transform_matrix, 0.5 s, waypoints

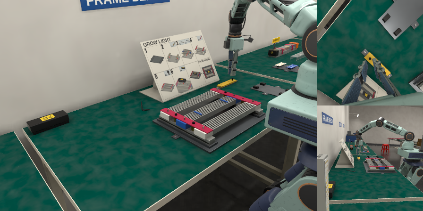R 567 -344 864, -1 2 -100, -87 49 2, 21. Base. Camera -203 784 1302, 71 -56 -43, -64 -77 -5
matrix: -0.491 -0.871 -0.007 0.567 -0.871 0.490 0.019 -0.344 -0.013 0.016 -1.000 0.864; gripper: 0.021
base: 0.000 0.000 0.000

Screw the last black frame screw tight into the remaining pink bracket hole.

matrix: -0.499 -0.867 0.005 0.562 -0.866 0.499 0.014 -0.351 -0.014 0.002 -1.000 0.838
